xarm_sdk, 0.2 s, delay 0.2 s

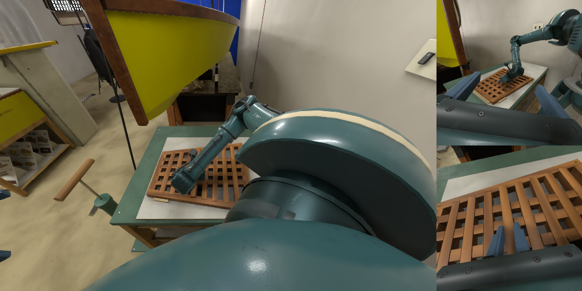R 402 -330 45, 43 -62 -66, -80 -60 6, 19. L 446 97 294, -25 -97 -7, -94 26 -21, 110. Base. Head -53 43. Camera 79 -66 572, 44 -58 -69, -80 -60 0
right.set_servo_cartesian([401.9, -329.6, 44.7, 175.0, -48.9, -49.1])
right.set_gripper_position(146)
left.set_servo_cartesian([445.9, 97.0, 294.5, -108.5, -77.3, -176.2])
left.set_gripper_position(850)
base.move(0.0, 0.0, 0.0)
head.move(-53.0, 43.4)

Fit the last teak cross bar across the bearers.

right.set_servo_cartesian([400.9, -329.9, 39.0, 180.1, -49.0, -52.9])
right.set_gripper_position(0)
left.set_servo_cartesian([446.1, 97.0, 294.4, -108.5, -77.3, -176.2])
